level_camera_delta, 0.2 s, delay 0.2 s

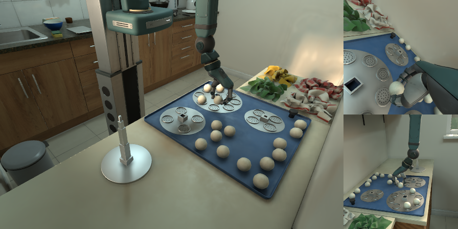R 218 428 715, -7 100 5, 78 9 -62, 33, tips 15 19 124, 21 68 125, 4 67 125. Base. Camera 494, 2 59 81, 100 -3 0

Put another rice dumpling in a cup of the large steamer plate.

R460494585500488500485t500504500i500497499m500499500 B500500500
